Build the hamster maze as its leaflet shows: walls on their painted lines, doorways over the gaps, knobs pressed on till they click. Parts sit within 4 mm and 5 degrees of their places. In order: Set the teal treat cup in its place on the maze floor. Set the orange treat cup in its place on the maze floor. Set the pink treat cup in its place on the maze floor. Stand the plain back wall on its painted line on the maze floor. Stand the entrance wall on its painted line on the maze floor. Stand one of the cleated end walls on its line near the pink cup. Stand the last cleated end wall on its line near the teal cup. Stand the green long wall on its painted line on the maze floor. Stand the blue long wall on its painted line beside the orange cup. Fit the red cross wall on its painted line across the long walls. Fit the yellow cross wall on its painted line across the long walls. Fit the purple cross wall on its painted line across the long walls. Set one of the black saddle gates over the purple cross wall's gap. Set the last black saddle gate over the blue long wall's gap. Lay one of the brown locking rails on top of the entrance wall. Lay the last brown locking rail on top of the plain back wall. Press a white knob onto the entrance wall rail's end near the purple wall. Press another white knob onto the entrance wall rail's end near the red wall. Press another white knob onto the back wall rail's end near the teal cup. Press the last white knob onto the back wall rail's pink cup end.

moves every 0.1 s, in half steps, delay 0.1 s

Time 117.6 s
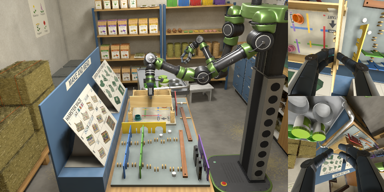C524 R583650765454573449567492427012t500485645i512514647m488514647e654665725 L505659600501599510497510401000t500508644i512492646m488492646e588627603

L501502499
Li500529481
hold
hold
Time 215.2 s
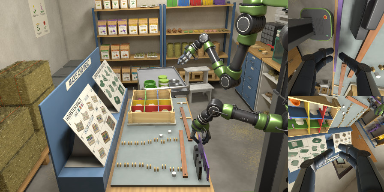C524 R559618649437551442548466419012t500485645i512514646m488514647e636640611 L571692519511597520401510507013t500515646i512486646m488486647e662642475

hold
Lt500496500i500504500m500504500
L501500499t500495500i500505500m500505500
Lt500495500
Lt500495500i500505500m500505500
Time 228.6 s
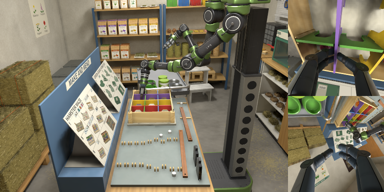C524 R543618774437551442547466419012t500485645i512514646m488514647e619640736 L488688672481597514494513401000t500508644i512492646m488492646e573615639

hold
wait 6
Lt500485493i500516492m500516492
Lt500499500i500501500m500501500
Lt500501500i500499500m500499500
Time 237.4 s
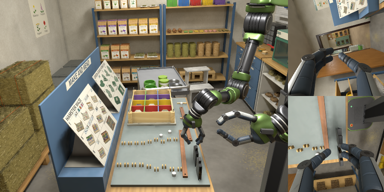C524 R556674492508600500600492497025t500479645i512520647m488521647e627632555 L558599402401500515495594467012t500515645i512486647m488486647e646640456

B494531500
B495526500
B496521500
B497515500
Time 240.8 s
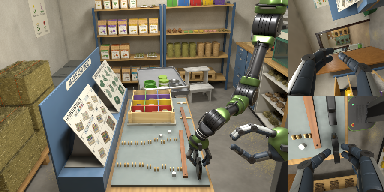C524 R560690474508600500600492496025t500479645i512520647m488521647e631633537 L562599385401500515495594467012t500515645i512486647m488486647e649640438

hold
hold
hold
R500498503
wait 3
Rt500504500i500496500m500496500
Ri500495500m500495500
R503500503t500505500m500495500
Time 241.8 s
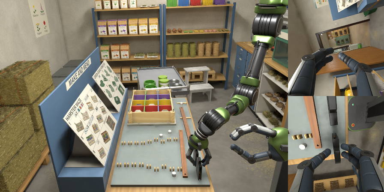C524 R559690474508600500600492496024t500479645i512520647m488520647e631633537 L562599385401500515495594467012t500515645i512486647m488486647e649640438

Rt500505500i500495500m500495500
Rt500505500i500495500m500495500
Rt500505500i500495500m500495500
Rt500501500i500499500m500499500
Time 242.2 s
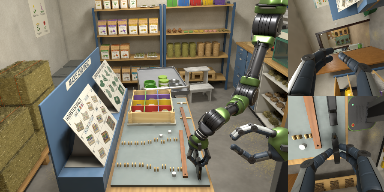C524 R559691474508600500600492496013t500485645i512515647m488515647e631633537 L562599385401500515495594467012t500515645i512486647m488486647e649640438

Rt500510496i500492497m500492497
Rt500519490i500485493m500485493
Rt500525486i500480490m500479490
hold
Ri500480490
Ri500480491
Rm500479490
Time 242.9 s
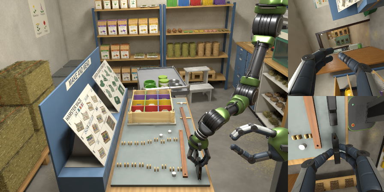C524 R559691474508600500600492496008t500488644i512513646m488513647e631633537 L562599385401500515495594467012t500515645i512486647m488486647e649640438

R501498501501498501500
hold
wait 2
R501484501
R501466501
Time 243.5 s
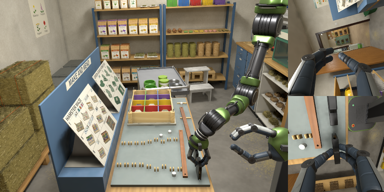C524 R559691474508600501600492497008t500488644i512513646m488513646e631633537 L562599385401500515495594467012t500515645i512486647m488486647e649640438

R501434501
R503408503
R501388510500502500500
R499380523500506500500
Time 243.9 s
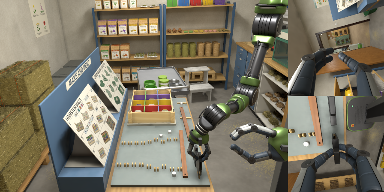C524 R559679474508600500600492497008t500488644i512513646m488513646e631633537 L562599385401500515495594467012t500515645i512486647m488486647e649640438

R496384554500512500500
R492394585500520500500
R488422618500526500500
R484450644500532500500
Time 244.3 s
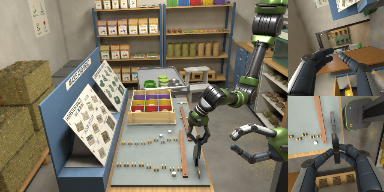C524 R558661482507600499599493491008t500488644i512513646m488513646e630633538 L562599385401500515495594467012t500515645i512486647m488486647e649640438

R483476659501536499500
R482490662501538499500
R482496662501538499500
R481498664501536499500
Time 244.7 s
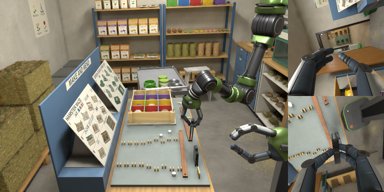C524 R554654511507600497594492468008t500488644i512513646m488513646e631637551 L562599385401500515495594467012t500515645i512486647m488486647e649640438

R481498664501536501500
R481500664501536501500
R482500662501538501500
R482500662501538499500
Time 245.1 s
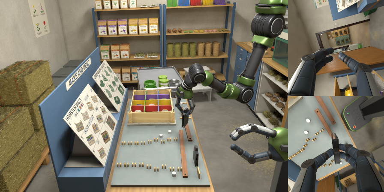C524 R550654536506600496586492450008t500488644i512513646m488513646e633638558 L562599385401500515495594467012t500515645i512486647m488486647e649640438

R481498664501538499500
R481498664503536500500
R481498664501536501500
R481498661501536501500
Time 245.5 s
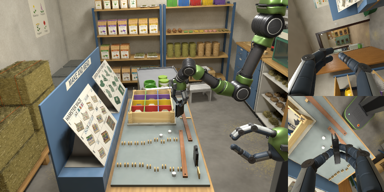C524 R546654568506600494571492430008t500488644i512513646m488513646e630638567 L562599385401500515495594467012t500515645i512486647m488486647e649640438

R481498661501536501500
R481498661503536500500
R481498664503538500500
R481498664501538501500
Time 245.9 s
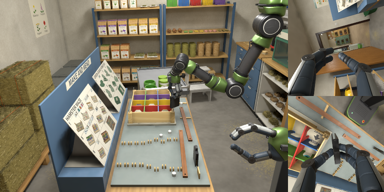C524 R543654593504600493556492417008t500488644i512513646m488513646e626637573 L562599385401500515495594467012t500515645i512486647m488486647e649640438

R481498664501538501500
R481498661501536501500
R481498661503536500500
R481498661503536500500
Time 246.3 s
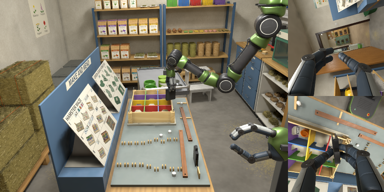C524 R538654622503600492535492407008t500488644i512513646m488513646e618632583 L562599385401500515495594467012t500515645i512486647m488486647e649640438

R481498661501536501500t500522488i500479490
R481498658501536501500
R483504648501534501500
R485510630501530501500
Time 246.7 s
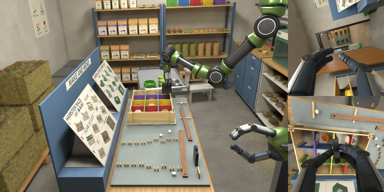C524 R534654653501600492511492401008t500487644i512513646m488513646e606619601 L562599385401500515495594467012t500515645i512486647m488486647e649640438

R489518593501522501500
R494520558501514501500
R496516528503508500500
R498510513
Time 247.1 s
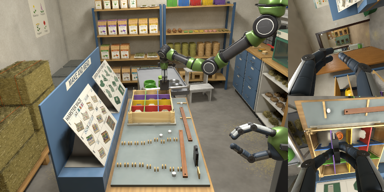C524 R532658670500600492498492400008t500487644i512513646m488513646e602612608 L562599386401500515495594467012t500515645i512486647m488486647e649640438

hold
hold
hold
hold
